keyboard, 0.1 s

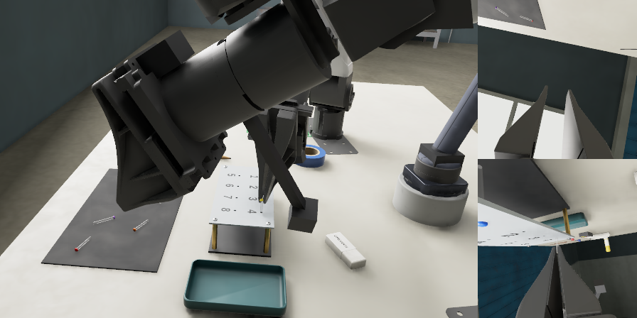R 46 282 486, -26 58 -78, 96 3 -29, 3. L -79 194 327, -79 57 24, -24 8 -97, 24. Camera 350, 2 43 90, 100 -5 0

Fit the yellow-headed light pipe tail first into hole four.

R> f3 x3
